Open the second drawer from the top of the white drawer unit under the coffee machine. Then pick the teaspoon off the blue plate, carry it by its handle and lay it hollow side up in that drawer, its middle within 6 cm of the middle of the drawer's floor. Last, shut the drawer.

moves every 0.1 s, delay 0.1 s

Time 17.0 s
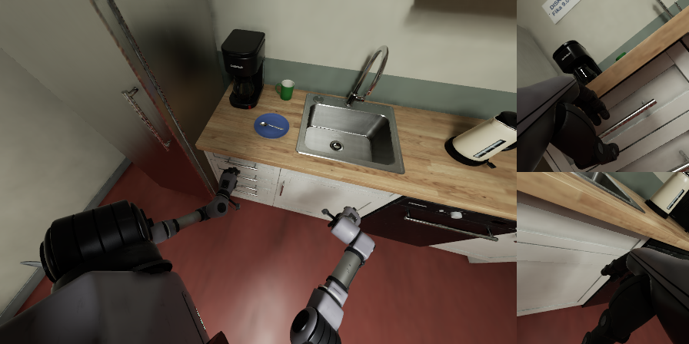C560 R590701302501599510581493558096t515488623i526605624m505606625r484606622l460602603e529638213 L466702357516573566483568429036t515479624i523428626m505428625r487428622l466427609e397644266

R500522500e500522500 L500521500e499521500
R500523500e500522500 L500523500e500522501
R500521500e500522500 L500522500e500521500
R500521500e500522500 L500522500e500522500
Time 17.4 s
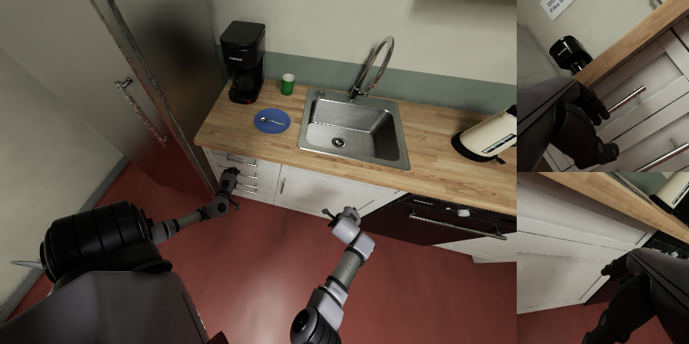C560 R590701302501599510581493558096t515488623i526605624m505606625r484606622l460602603e529636213 L466702357516573566483568429036t515479624i523428626m505428625r487428622l466427609e397643266

R500521500e500522500 L500521500e499521500
R500523500e500522500 L500522500e500522500
R500523500e500522500 L500523500e500522500
R500522500e500522500 L500522500e499522500
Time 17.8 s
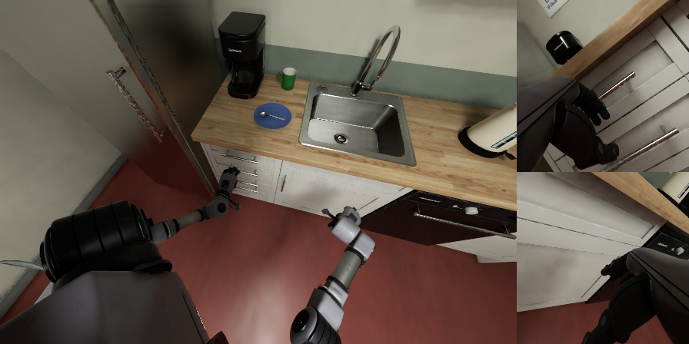C560 R590701302501599510581493558096t515488623i526605624m505606625r484606622l460602603e529638213 L466702357516573566483568429036t515479624i523428626m505428625r487428622l466427609e397644266

R500519500e499522500 L500519500e498521500
R500517500e498523500 L500517500e497521500
R500512500e498518500 L500512500e497516500
R500508500e499511500 L500508500e498510500
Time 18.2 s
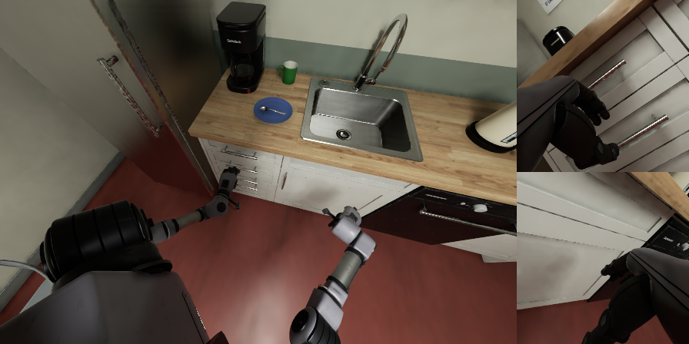C560 R590699302501599510581493558096t515488623i526605624m505606625r484606622l460602603e528638213 L466700357516573566483568429036t515479624i523428626m505428625r487428622l466427609e397643266

R500504500 L500504500
hold
L500501500
hold
